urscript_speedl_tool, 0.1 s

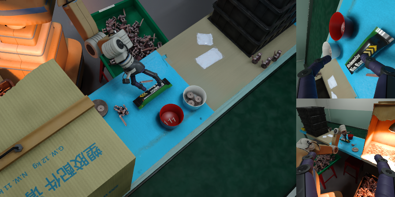R -562 895 794, 93 29 -24, -27 5 -96, 126, tips 0 -74 146, 0 74 147. L 107 1183 617, 66 68 -30, -70 71 8, 65, tips 0 42 146, 0 -40 147. Camera 2043, 7 90 43, 100 -8 0

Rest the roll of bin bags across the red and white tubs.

speedl(in_tool([0.000, 0.000, 0.000, 0.00, 0.00, 0.00]), a=5) # right
rq_move(0) # right
set_thumb([0.000, 0.000, 0.000]) # right
set_index([0.000, 0.000, 0.000]) # right
speedl(in_tool([-0.034, 0.043, -0.019, 0.02, -0.16, 0.73]), a=5) # left
rq_move(122) # left
set_thumb([0.000, 0.000, 0.000]) # left
set_index([0.000, 0.000, 0.000]) # left
